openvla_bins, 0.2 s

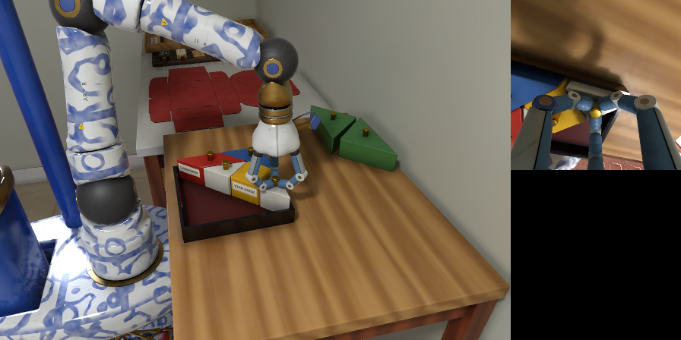R 41 31 784, 3 83 56, 3 56 -83, 9, tips 0 -13 132, 11 6 132, -12 6 132. Base. Camera 1384, -2 -83 -56

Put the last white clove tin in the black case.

128 127 127 128 128 128 22 128 126 128 130 129 128 127 129 128 128 128 128
